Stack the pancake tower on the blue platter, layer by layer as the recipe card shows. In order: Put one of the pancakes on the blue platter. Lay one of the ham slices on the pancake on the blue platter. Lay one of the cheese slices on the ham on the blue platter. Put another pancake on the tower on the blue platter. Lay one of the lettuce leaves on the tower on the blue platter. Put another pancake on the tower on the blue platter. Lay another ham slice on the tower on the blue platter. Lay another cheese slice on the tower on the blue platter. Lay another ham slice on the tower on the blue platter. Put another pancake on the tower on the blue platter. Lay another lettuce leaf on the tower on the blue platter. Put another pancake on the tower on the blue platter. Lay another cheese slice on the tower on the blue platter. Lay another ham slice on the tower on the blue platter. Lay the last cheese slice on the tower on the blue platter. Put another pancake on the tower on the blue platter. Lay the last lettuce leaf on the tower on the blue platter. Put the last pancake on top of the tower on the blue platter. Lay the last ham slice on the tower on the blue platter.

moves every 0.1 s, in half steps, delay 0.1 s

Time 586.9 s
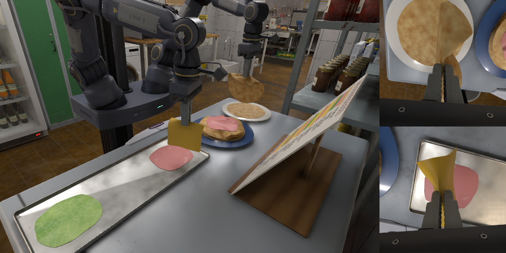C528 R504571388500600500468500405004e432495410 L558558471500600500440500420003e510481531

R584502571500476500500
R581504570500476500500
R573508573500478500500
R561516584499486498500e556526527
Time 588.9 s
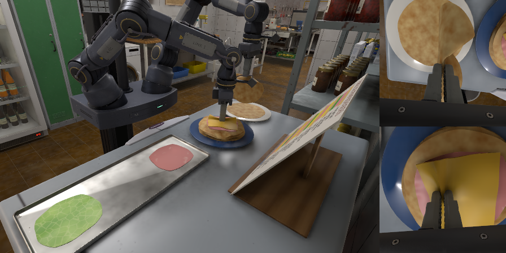C528 R533591433500600500490501401004e459506424 L558558471500600500440500420003e510481531

hold
hold
R496502498500500500500
hold
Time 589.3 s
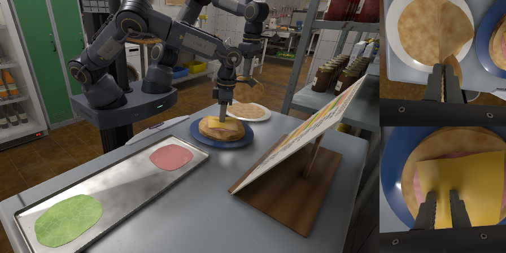C528 R533591433500600500490500401025e459506424 L558558471500600500440500420003e510481531

hold
R497500500
R496484498
R494468495 L495498496
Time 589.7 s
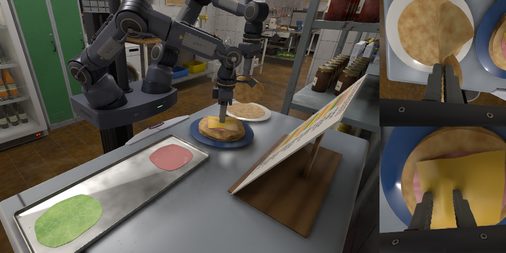C528 R533590433500600500490500401027e459506424 L558558471500600500440500420003e510481531

R481458479 L488498479
R464460459500502500497 L480498458
R447476435500512500496 L472502439
R438494422500522500500e444482459 L465508429
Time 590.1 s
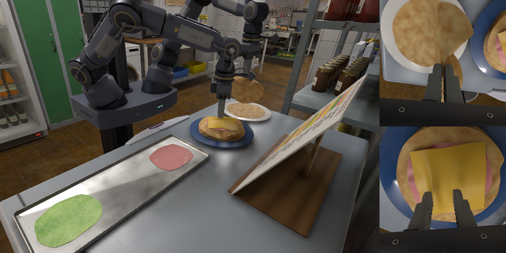C528 R527582427500600500488500401027e451500421 L556558465500600500440500420003e511482526

R431502416500528500500 L458516419
R431502416500530500500 L450524415
R433502418500530500500 L445534419
R433504418500530500500 L442542421
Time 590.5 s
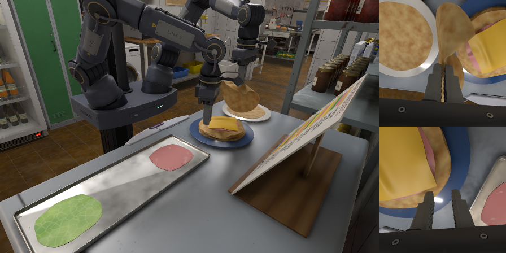C528 R513583408500600500467500405023e438496413 L546562447500600500440500420003e511486513

R434504420500530500500 L442544424
R433504418500530500500 L442546424
R433504418500530500500 L443546425e497532436
R434502420500528500500 L446546430e495536437
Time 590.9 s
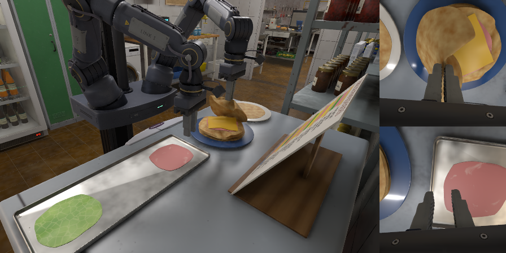C528 R498584390501600500447501415023e427494409 L534573430500600501440500420003e509491499

R433502418498530501500 L453550440
R434504420498530501500 L467550460
R434502417500530500500 L483550483
R436502420500530500500 L498544501
